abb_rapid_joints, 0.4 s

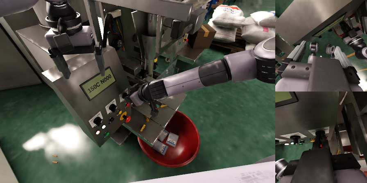R joints 90 21 -123 94 -143 24 -110, 523 -14 616, 49 50 -72, 71 -71 -2, 9. L joints 105 26 -90 89 104 -97 65, 457 112 837, 0 0 -100, 0 -100 0, 94. Torso joints 153. Camera 137 -10 1077, 67 -8 -73, -12 -99 0
T_ROB_R: MoveAbsJ [90.3,21.1,-123.3,93.8,-142.8,24.5,-110.3], vmax, fine, tool0;
T_ROB_R: g_MoveTo 8.9;
T_ROB_L: MoveAbsJ [105.5,25.6,-90.0,89.4,104.0,-96.7,64.7], vmax, fine, tool0;
T_ROB_L: g_MoveTo 94.0;
Set_torso [153.1];

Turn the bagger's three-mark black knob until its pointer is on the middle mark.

T_ROB_R: g_MoveTo 27.9;
